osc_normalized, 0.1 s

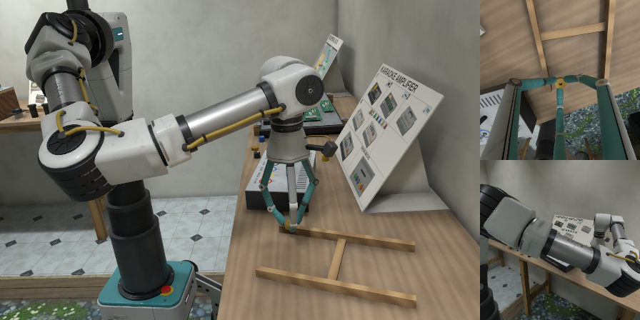R 528 -337 50, 0 0 -100, -80 -60 0, 18, tips 0 -14 197, 14 8 198, -14 8 198. Base. Camera 549 -999 471, -16 91 -38, 99 13 -9

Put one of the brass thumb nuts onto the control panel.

[-0.022, 0.053, 0.035, -0.001, -0.001, 0.306, 0.97, 0.000, 0.000, 0.000, 0.008, 0.007, 0.011, 0.000, 0.000, 0.000, 0.000, 0.000, 0.000]
